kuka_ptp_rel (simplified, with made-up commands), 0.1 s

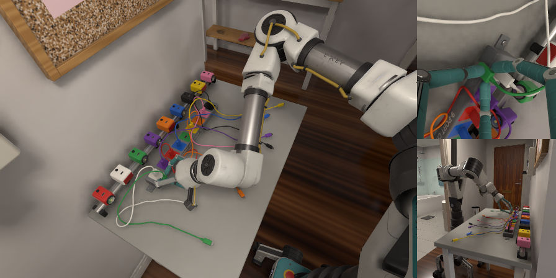R joints 101 30 -125 132 29 -80 119, 590 -33 35, 68 0 -73, 73 -1 68, 15, tips 0 -10 199, 15 6 198, -16 6 198. Torso joints 276. Base. Camera 277 201 681, 32 -53 -79, -88 -47 -4

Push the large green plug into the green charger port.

PTP_REL {A1 0.81, A2 0.29, A3 1.17, A4 -0.92, A5 4.10, A6 1.74, A7 -2.28}
GRIP(23.8)
SET_thumb({thumb_x 0.0, thumb_y -1.8, thumb_z 0.0})
